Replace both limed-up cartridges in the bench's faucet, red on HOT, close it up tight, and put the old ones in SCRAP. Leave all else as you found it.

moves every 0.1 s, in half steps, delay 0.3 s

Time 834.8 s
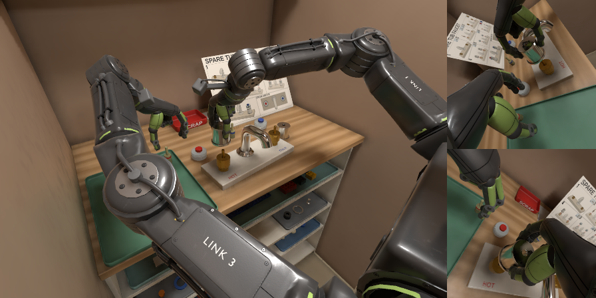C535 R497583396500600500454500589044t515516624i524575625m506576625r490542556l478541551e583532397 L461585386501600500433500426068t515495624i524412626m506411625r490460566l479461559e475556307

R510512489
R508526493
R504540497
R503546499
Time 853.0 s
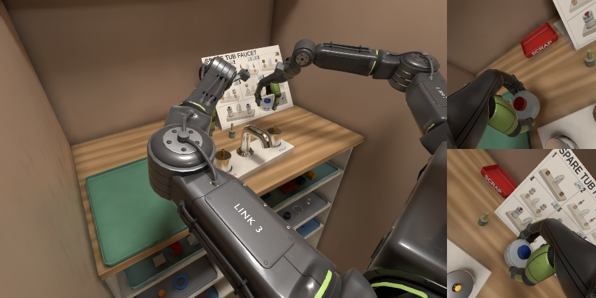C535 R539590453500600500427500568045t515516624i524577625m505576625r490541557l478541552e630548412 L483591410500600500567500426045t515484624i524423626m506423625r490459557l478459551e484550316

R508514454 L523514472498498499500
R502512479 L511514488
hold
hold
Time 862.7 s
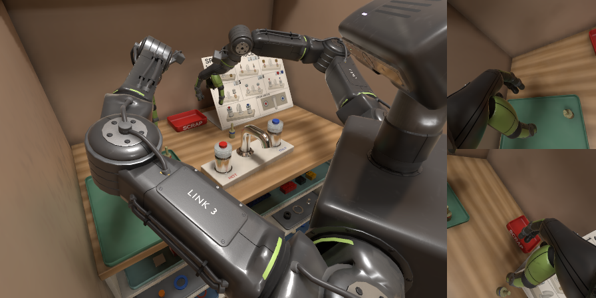C535 R487579445499600500413499550068t515505624i524588625m507588625r490541566l478539560e583545444 L440579403499600500587501450068t515495625i524411625m506411625r490460566l478461559e467545315

hold
hold
R502496496
R501500498t500506500i500495500m500495500 L499496497
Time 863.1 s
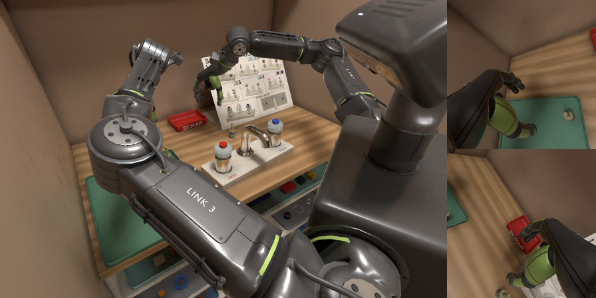C535 R486581446500600500413500550068t515505624i524588625m507588625r490541566l478539560e583545444 L438581404500600500587500450068t515495625i524411625m506411625r490460566l478461559e467546316

R507506499500506500500t500513500i500487500m500488500 L498484490
R517514502500512500500m500488500 L497466480
R530522506500524500500t500503500i500498500m500499500 L495442466
R538530508500538500500t501515498i499494499m500494499r500500498l500501498 L494424459
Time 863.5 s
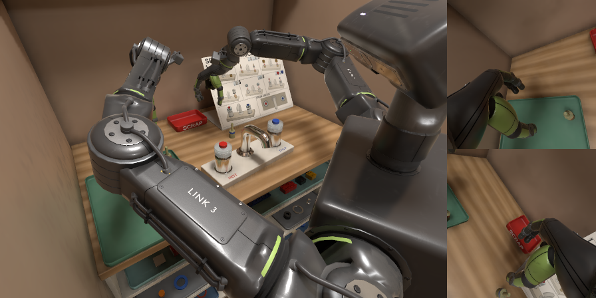C535 R486581446500600500414500550064t515508624i524586625m507586625r490541566l478539560e583545444 L438580403500600500587500450068t515495625i524411625m506411625r490460566l478461559e468546316

R541534507500546500500t500502500i500497500m500497500r500499500l501500500 L492416453
R538534508500548500500t500502500 L491414453
R538534508501548498500t500507499i500495500m500496500r499500500l501500500e503500499 L490414454e514458482
R537534510501548498500t500498500i501500500m500499500r500500501l500501500 L490414454e517456484
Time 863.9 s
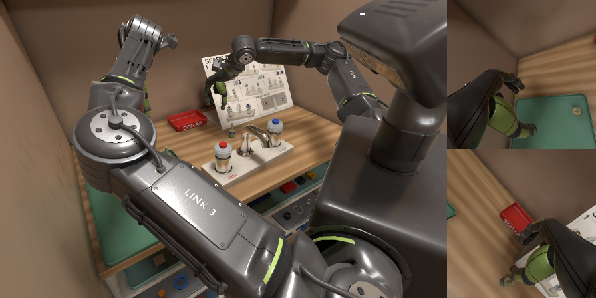C535 R493587448500600500427500568041t515521624i523576625m507577625r490541565l478539559e587547445 L437567397500600500587501451068t515495625i524411625m506411625r490460566l478461559e467541311

R538534508501546498500i500501500l500501500 L492414453
R537538507500540500500r500500501l500500501 L493418456
R527534505500526500500 L493436465
R514526503501512498500 L497456476
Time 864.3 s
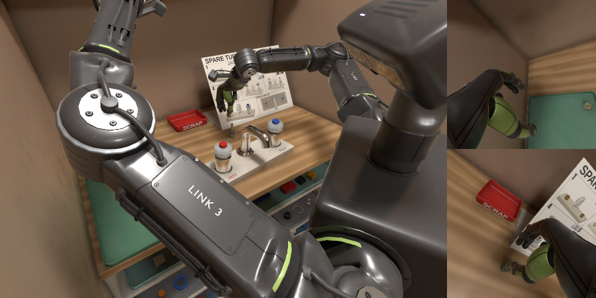C535 R501595450500600500456500590034t515524624i524572625m507573625r490540566l479539559e588548445 L434548387500600500587500451068t515495625i524411625m506411625r490460566l478461559e469532306

R504512500501504498500 L497478487498500499500
L499490493
R500498496
hold
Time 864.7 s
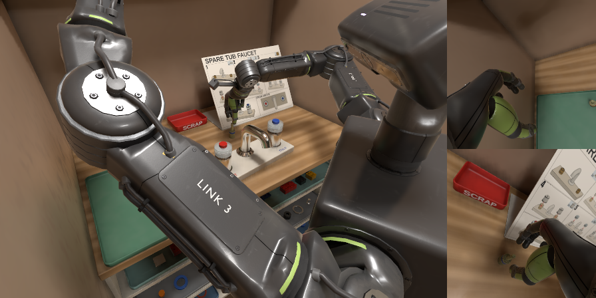C535 R506602452500600500472500596040t515520624i523574625m507574625r490540567l479539560e589551445 L433536381500600500587500451068t515495625i524411625m506411625r490460566l478461559e473526305

hold
hold
R500516500
R501538503
R502552501
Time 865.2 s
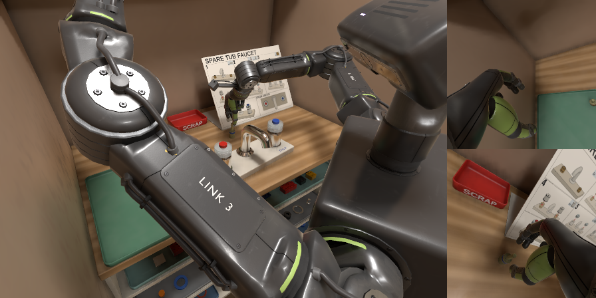C535 R506602452500600500473500596040t515520624i523574625m507574625r490540567l479539560e588551446 L433535380500600500587500451068t515495625i524411625m506411625r490460566l478461559e473526305

R503556499
R502548496e496508503
R502532496e493504501
R499512497
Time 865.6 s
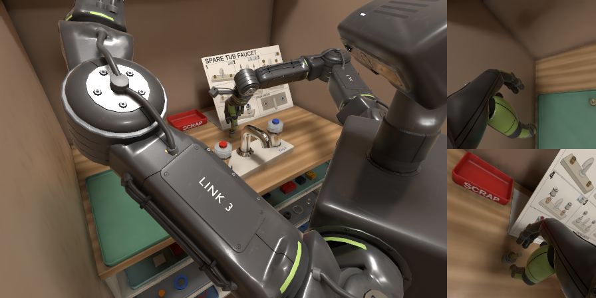C535 R506610452500600500472500596040t515519624i523574625m507574625r490540567l479539560e588554446 L433535380500600500587500451068t515495625i524411625m506411625r490460566l478461559e473526305

hold
R501498498
hold
Rt500506500i500495500m500495500
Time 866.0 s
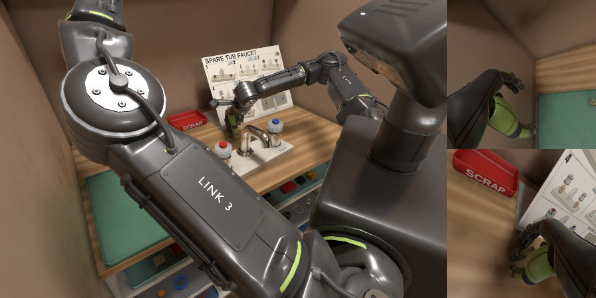C535 R506618452500600500473500596040t515519624i523574625m507574625r490540567l479539560e587555447 L433535380500600500587500451068t515495625i524411625m506411625r490460566l478461559e473526305

Rt500512500i500489500m500489500
Ri500489500m500489500
Rt500510500i500489500m500490500
Rt500502500i500495500m500495500
Ri500499500m500499500
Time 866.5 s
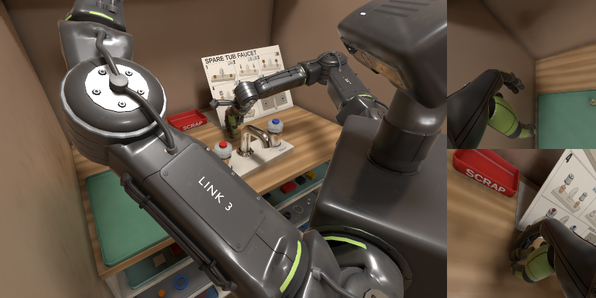C535 R506618452500600500473500596026t515527624i524567625m507567625r490540567l479539560e587555447 L433535380500600500587500451068t515495625i524411625m506411625r490460566l478461559e473526305

Rt501507498i499498499m499498499r500501498l500500498
Rt501513496i499496498m499496497r500500497
R501496498t501514496i499495498m500495497l501500497
R501480498t501514496i499492498m500493497r500500497l501501497
